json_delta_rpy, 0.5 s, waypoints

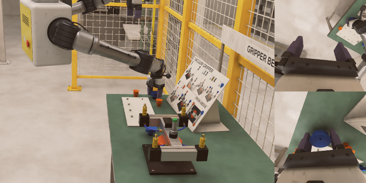R 610 -52 21, 0 0 -100, 42 -91 0, 55. L 596 245 428, 0 0 -100, 0 -100 0, 94. Camera -401 -1733 740, 44 83 -34, 89 -45 6

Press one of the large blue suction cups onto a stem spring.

{"right": {"position": {"x": -5.2, "y": -15.2, "z": 36.5}, "rotation": {"roll": 0.0, "pitch": 0.0, "yaw": -1.6}, "grip": 0.47}, "left": {"position": {"x": 0.0, "y": 0.0, "z": 0.3}}}
